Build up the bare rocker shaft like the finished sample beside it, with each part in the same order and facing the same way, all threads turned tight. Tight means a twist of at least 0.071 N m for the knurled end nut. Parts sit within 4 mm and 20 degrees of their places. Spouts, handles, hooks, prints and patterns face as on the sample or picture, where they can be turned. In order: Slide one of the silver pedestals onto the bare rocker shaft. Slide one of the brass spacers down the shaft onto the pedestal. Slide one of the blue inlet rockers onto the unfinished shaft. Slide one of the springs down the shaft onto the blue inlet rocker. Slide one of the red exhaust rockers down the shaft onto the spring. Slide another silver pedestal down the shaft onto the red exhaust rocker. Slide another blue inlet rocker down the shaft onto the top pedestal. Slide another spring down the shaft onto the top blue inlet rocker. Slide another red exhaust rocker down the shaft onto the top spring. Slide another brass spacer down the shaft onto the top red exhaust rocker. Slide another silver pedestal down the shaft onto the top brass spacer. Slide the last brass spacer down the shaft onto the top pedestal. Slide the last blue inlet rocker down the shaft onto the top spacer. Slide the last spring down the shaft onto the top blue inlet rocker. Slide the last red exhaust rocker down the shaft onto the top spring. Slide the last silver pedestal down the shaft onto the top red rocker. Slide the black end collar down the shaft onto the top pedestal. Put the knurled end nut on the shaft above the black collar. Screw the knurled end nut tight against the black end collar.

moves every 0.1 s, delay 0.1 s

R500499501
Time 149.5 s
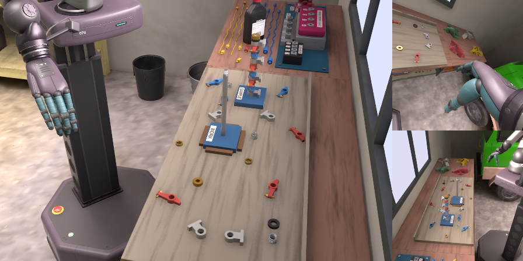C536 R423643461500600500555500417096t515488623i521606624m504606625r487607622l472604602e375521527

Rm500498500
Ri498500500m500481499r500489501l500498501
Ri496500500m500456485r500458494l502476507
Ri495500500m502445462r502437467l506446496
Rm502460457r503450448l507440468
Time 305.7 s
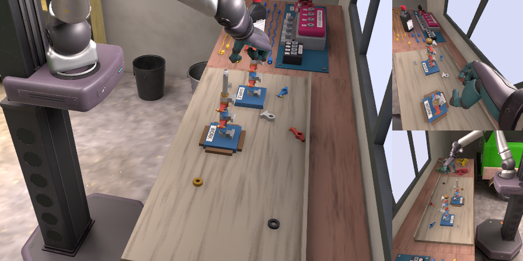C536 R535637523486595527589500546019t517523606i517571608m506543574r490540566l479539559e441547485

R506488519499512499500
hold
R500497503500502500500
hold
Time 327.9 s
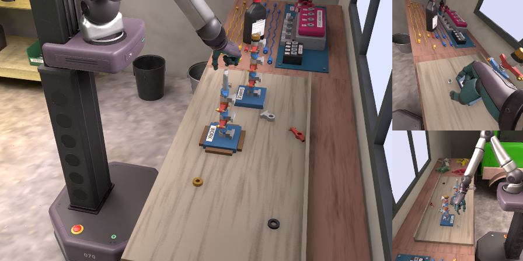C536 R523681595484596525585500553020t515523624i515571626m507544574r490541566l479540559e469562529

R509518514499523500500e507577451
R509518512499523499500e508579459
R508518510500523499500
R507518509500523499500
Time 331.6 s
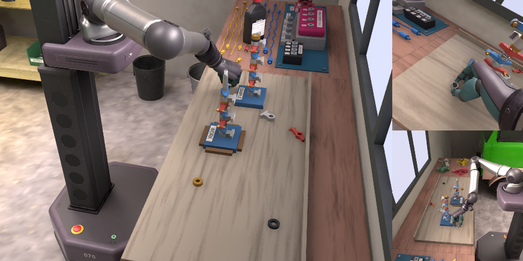C536 R530704604501596529600500495007t515531624i515561625m506544565r490541557l479541553e480618510

R497475490500497500500m500501498r499501499l500501499e487472493
R495469482500495500500
R491465470500492500500
R489463461500490500500t501511497r500502499
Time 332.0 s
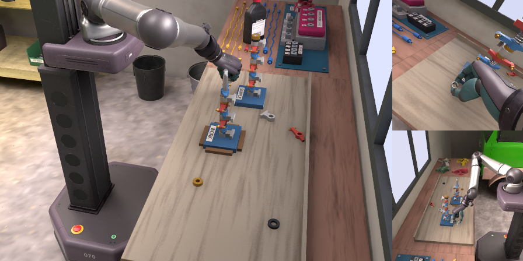C536 R529694598500596529600500501008t516531624i515561625m506545563r490542556l478542551e473605507

R487464453500487500500
R487466449500486500500e449413515
R488467451500486500500e461408536
R492467454500487500500e477407560
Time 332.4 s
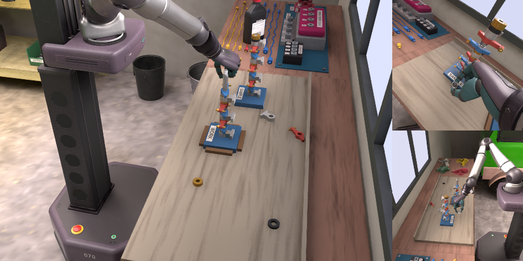C536 R524682581495596528599500517008t516531624i515561625m506545563r490543556l478542551e456575510

R495463457500487499500e490413577
R496458458501487500500e492430577
R498451459501487500500
R498448459500488500500
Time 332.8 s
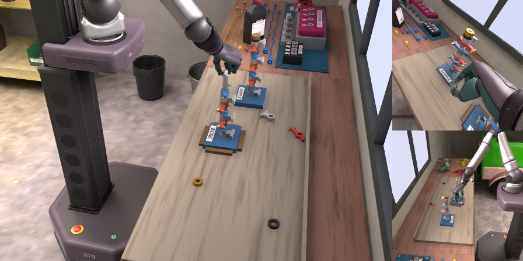C536 R524670567492596528595499530008t516531624i515561625m506545563r490543556l478542551e452553530

R497448460500488501500
R496449460500489501500
R496451459500490501500
R495453457500491500500
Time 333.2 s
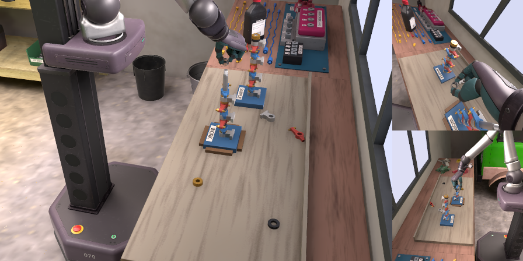C536 R523652553488596526590500543008t516531624i515561625m506545563r490543556l478542551e446543543

R495458456500491500500
R494464454501491501500
R495477455501491501500
R497491457500491501500
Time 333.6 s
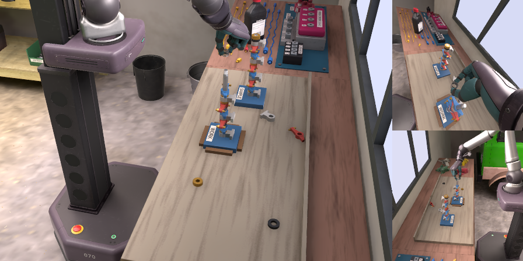C536 R522638537485596525585500553008t516531624i515561625m506545563r490543556l478542551e443542544

R498504465500492500500
R499512474500494500500
R499512485
R499507493500498500500
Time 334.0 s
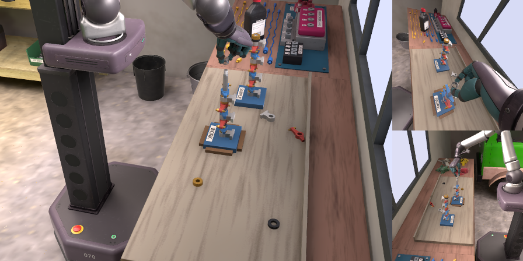C536 R521639525482596524580500560008t516531624i515561625m506545563r490543556l478542551e446547536

hold
hold
hold
R500504501
R500508501
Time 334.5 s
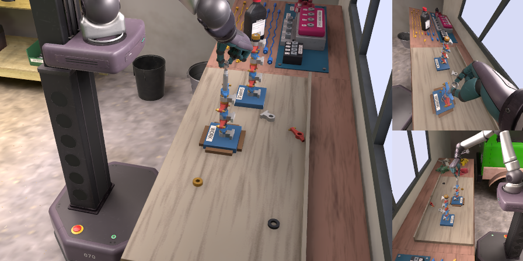C536 R521640524482596523579500561008t516531624i515561625m506545563r490543556l478542551e447548534

R499512501
R499514500
R499516500
R499518501
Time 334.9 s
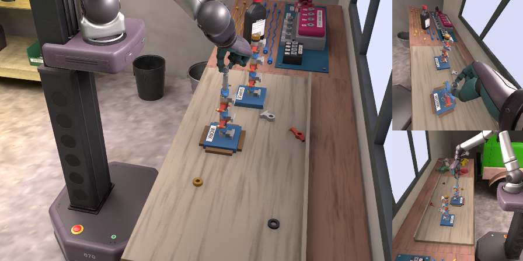C536 R521645524482596523579500561008t516531624i515561625m506545563r490543556l478542551e448549533

R499523501
R499526501
R499525500
R499521501
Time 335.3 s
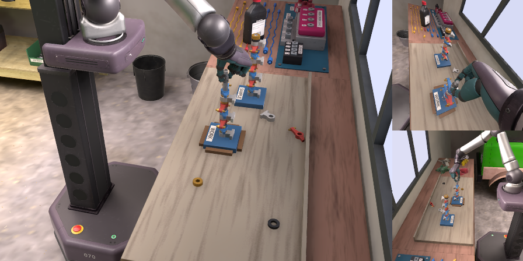C536 R521653524482595524579500561008t515531624i515561625m506545563r490543556l478542551e450552529

R499515501
R499510501
hold
hold
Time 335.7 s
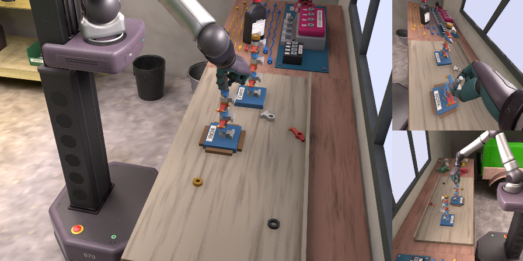C536 R521659524482596523579500561008t515531624i515561625m506545563r490543556l478542551e451555526

hold
Rt500508498i501492498
Rt500503499i500497499
R499500500t500499500i500501500
Rt501497500i500503500
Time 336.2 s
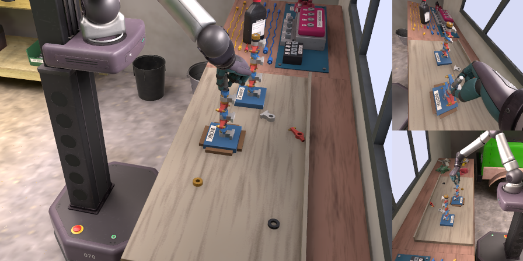C536 R521659524482596523579500561009t515530624i515562626m506545563r490543556l478542551e451555526

Rt501495500i500505500
Rt500494500i500507500m500498503r500498504l501498503
R499499501t500496500i500505500m500499503r500499504l500499503
Ri500502500m500499508r500498507l500498505
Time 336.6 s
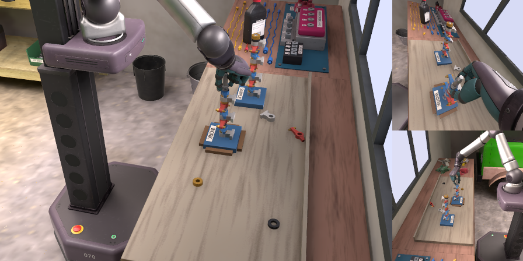C536 R521659523482596523579500561017t516525624i515568626m506544564r490542558l478541553e452555526

Rm500499507r500500504l500499503
Rm500500506r500500503
R499498500t500497500i500503500m500500502r500500502l501500502
R500491500500502500500m500500502r500500502
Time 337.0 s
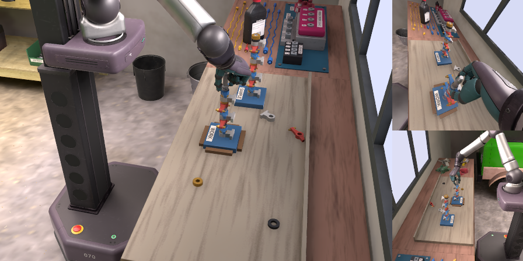C536 R521659524482596523579500561018t516524624i515570626m506543572r490541563l478540557e451555526

R503484498500504500500m500500502r500500502
R508477496500509500500l500500502
R514474492500515500500r500499501
R519477492500520500500r500499501
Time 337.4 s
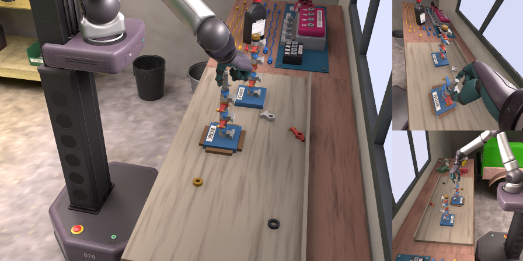C536 R523653523484596525583500556022t515521624i515573626m506543574r490541565l479539559e450553528

R521483492500522500500
R521490496501523500500
R520495498501524500500
R518500502501524500500
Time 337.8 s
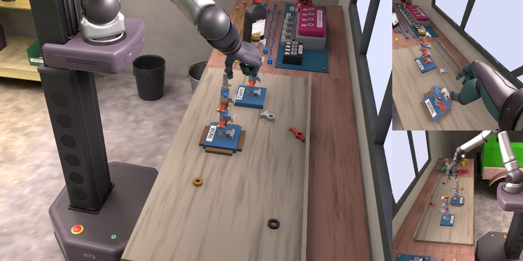C536 R531648520490595529595500531022t515521624i515573626m506543574r490540566l478539560e450550532

R517504506500523500500
R517508510500523499500
R517511513500523499500
R517514515501524499500
